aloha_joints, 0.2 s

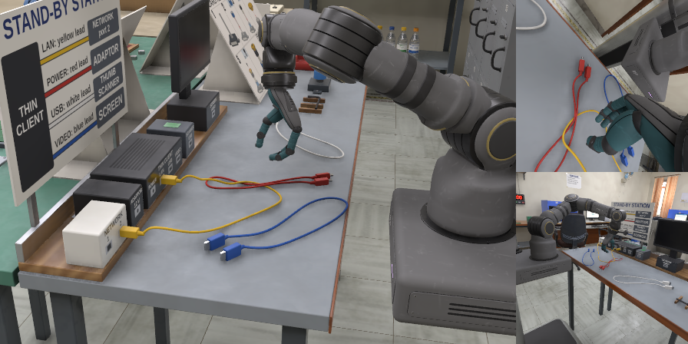R joints -26 60 -83 103 63 98 123, 409 -156 85, 51 14 -85, -82 39 -43, 25, tips 13 20 104, 18 58 105, 4 58 105. Torso joints 515. Base. Camera 253 924 552, 14 -89 -43, -99 -17 2
[-0.457, 1.045, -1.448, 1.799, 1.103, 1.717, 2.144, 0.31, 0.013, 0.020, 0.104, 0.018, 0.058, 0.105, 0.004, 0.058, 0.105, 0.515, 0.000, 0.000, 0.000]

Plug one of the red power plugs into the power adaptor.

[-0.440, 1.074, -1.441, 1.767, 1.036, 1.760, 2.343, 0.31, 0.012, 0.020, 0.104, 0.018, 0.058, 0.105, 0.004, 0.059, 0.105, 0.516, 0.000, 0.000, 0.000]
